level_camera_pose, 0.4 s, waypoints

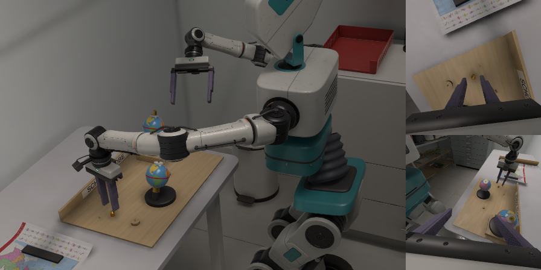R -129 1043 1965, -10 65 -75, -98 7 19, 128. L -407 1209 1584, 0 100 0, -75 0 66, 40. Base. Camera 2018, -4 52 85, 100 8 0
R468761741490565425402507519128 L398802646500600500425500566040 B500500500

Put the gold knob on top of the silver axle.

L398811646
